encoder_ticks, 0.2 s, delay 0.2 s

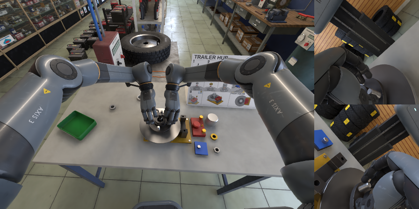R joints 90 31 -124 55 -22 96 14, 492 -79 957, -20 22 -96, -98 -2 20, 30, tips 17 24 123, 26 71 125, 6 71 124, -13 40 66. L joints 92 24 -125 52 -17 94 19, 492 16 966, -18 -21 -96, 98 1 -19, 31, tips 17 -23 124, 26 -71 125, 6 -71 125, -13 -40 67. Torso joints 727. Head -2 49. Camera 126 -3 1479, 66 -2 -75, -4 -100 0
3073,2399,632,2669,1794,3141,2206,30,17,24,123,26,71,125,6,71,124,-13,40,66,3098,2318,629,2638,1856,3119,2265,31,17,-23,124,26,-71,125,6,-71,125,-13,-40,67,727,2024,2603

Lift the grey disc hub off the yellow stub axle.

3068,2433,641,2711,1812,3101,2252,45,18,10,124,26,71,125,6,71,125,-13,41,67,3087,2265,615,2555,1841,3182,2221,31,17,-23,124,26,-71,125,6,-71,125,-13,-40,67,726,2024,2602
